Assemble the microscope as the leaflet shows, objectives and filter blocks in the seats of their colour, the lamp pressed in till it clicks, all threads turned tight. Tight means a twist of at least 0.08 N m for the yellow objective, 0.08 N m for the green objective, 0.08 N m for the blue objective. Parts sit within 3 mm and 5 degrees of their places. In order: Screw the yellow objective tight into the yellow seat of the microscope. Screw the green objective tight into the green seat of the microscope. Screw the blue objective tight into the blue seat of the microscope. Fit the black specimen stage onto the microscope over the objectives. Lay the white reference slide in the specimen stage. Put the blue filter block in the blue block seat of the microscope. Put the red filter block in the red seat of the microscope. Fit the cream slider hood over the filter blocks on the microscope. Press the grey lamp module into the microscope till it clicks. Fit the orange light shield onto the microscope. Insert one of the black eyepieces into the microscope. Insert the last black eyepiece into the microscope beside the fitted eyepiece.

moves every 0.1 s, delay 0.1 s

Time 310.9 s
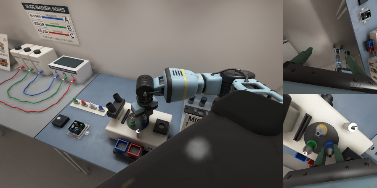C544 R503638346501600500595499532025e579576337 L387568254500600501585500553110e366540185 E468544

R501500500501551499500
R501500500500551499500e500504499
R501500500500551499500
R501500500501551499500
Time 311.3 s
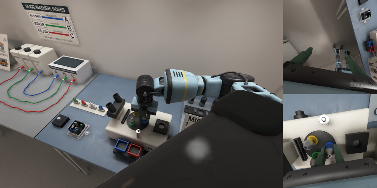C544 R503638346501600500594500466025e579578336 L387567254500600501585500553110e366540185 E468544

R501500500501551499500
R501500500500550499500
R500500500500543499500
R500500500500533499500
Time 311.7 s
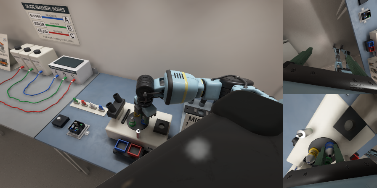C544 R503638346501600501540500408025e579581335 L387567254500600501585500553110e366540185 E468544

R500500500500519500500e500499500
hold
hold
hold
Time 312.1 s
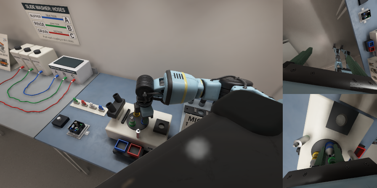C544 R503639346501600500524500403025e579581335 L387568255500600501585500553110e365540186 E468544

R500500500500487500510
R500500500500473500509
R500500500500461500500
R500500500500453500500
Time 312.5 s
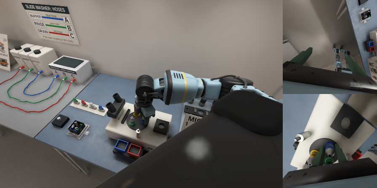C544 R503638346501600501549500413034e579581335 L387568255500600501585500553110e365540185 E468544

R500500500499450500500
R500500500499449500500
R500500500500449500500
R501500500500449500500e500491503
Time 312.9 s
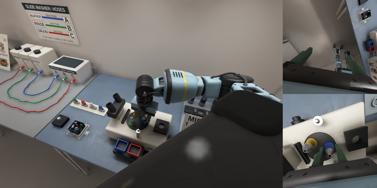C544 R503639346501600500598499478034e579578336 L387568255500600501585500553110e365540185 E468544

R501500500500449500500
R500500500500449500500
R500501499499448500500
R500500500499448500500
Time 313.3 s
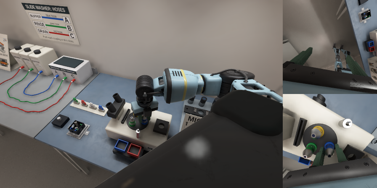C544 R503639346501600500585498553034e578575337 L387568255500600501585500553110e365540186 E468544

R500499500499449500500
R500500500500449500500
R500500500500449501500e500492503
R500500500499449500500
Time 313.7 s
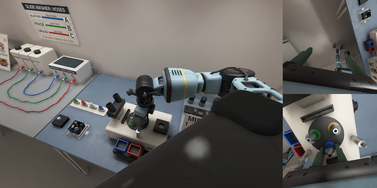C544 R503639346502600501534499594034e578574338 L387568255500600501585500553110e365540186 E468544

R500500500499449500500
R499500500499449500500
R500500500500449500500
R500499500500448501500
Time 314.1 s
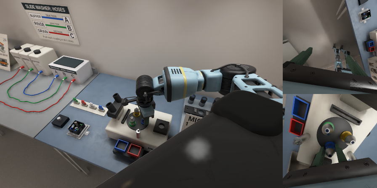C544 R503638346502600501451500587034e578571339 L387567254500600501585500553110e365540185 E468544

R500500500499448500500
R500500500499449500500
R500500500499449500500e499493502
R500500500500450500500
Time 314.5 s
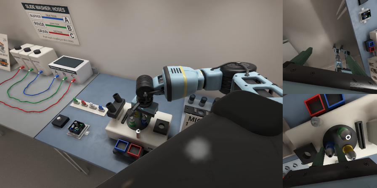C544 R503638346501600500404501529034e578569339 L387567254500600501585500553110e365540185 E468544

R500500500500457500500
R500500500499469500483
R500500500500495500500
R500500500500519500500
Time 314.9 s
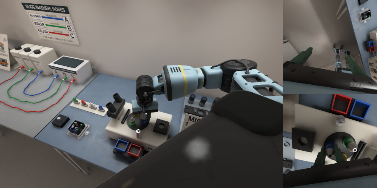C544 R503638346501600501401501488025e578568339 L387567254500600501585500553110e366540185 E468544

R501500500500537500500
R501500500500547499500
R501500500501551499500e500502499
R501500500501552499500
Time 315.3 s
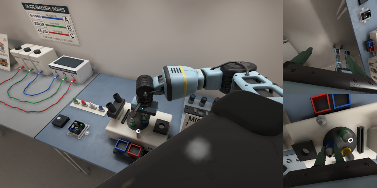C544 R503638346501600500413501550025e578569339 L387567254500600501585500553110e365540185 E468544

R501500500500551499500
R501500500500551499500
R501500500501552499500
R501500500501552499500
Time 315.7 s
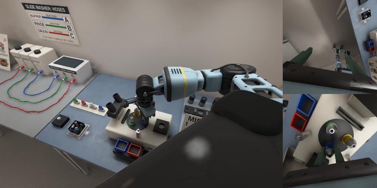C544 R503639346501600500463500593025e578571338 L387568255500600501585500553110e365540186 E468544

R501500500500551499500e500502500
R501500500500551499500
R501500500501551499500
R501500500501551499500
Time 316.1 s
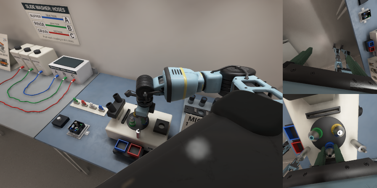C544 R503638346501600500546499589025e579573338 L387567254500600501585500553110e366540185 E468544

R501500500500551500500
R501500500500552500500
R501500500501552499500
R501500500501551499500e500503499
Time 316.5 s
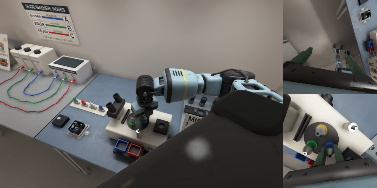C544 R503639346501600500595499531025e579576337 L387567254500600501585500553110e366540185 E468544

R501500500501551499500
R501500500500551499500
R501500500501551499500
R501500500501551499500
